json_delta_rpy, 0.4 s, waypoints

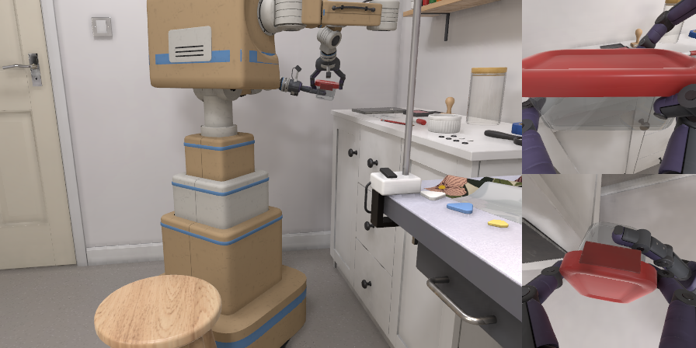R 461 -170 917, 56 33 -76, -49 87 2, 86, tips 0 -55 146, 0 47 147. L 497 -137 891, 47 -86 -21, -88 -48 0, 126, tips 0 79 143, 0 -82 141. Camera -1031 -978 979, 77 59 -24, 61 -79 -2

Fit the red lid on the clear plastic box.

{"right": {"position": {"x": -0.1, "y": 1.7, "z": 10.8}, "rotation": {"roll": 0.4, "pitch": 0.1, "yaw": 0.2}, "grip": 0.55, "thumb": {"thumb_x": 0.0, "thumb_y": 21.9, "thumb_z": 0.1}, "index": {"index_x": 0.0, "index_y": -23.0, "index_z": -1.9}}, "left": {"position": {"x": 0.6, "y": -1.2, "z": -1.7}, "rotation": {"roll": 0.1, "pitch": 0.3, "yaw": 0.4}, "thumb": {"thumb_x": 0.0, "thumb_y": -23.6, "thumb_z": 7.3}, "index": {"index_x": 0.0, "index_y": 39.5, "index_z": 9.8}}}
